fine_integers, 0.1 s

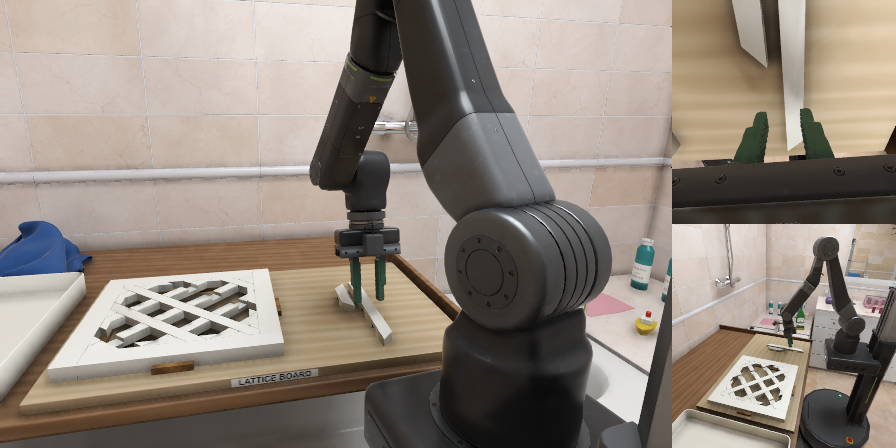R 401 22 874, -19 2 -98, -8 -100 0, 32. Base. Camera -267 312 1201, 92 -31 -26, -32 -95 1
40056,2204,87440,-31125,1201,3061,3179,0,0,0

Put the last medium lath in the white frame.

38904,1181,86893,-31120,1618,3185,3179,7,8,0
